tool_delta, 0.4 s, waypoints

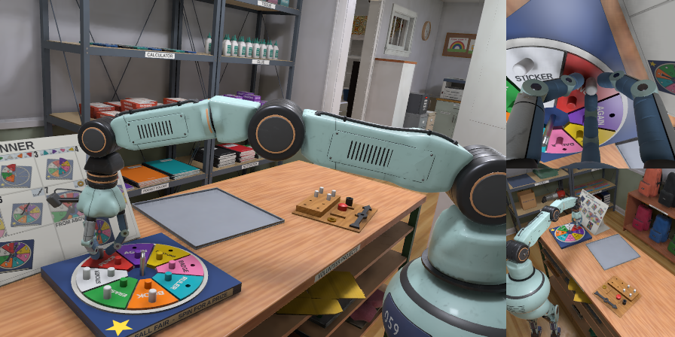R -286 446 817, -3 100 1, 18 -1 98, 20, tips 0 -18 146, 16 9 146, -15 9 146. Base. Camera 502, 3 27 96, 100 -10 0

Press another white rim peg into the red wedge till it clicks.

R500501498501501500492t500505501i497499501m504497501 B500500500
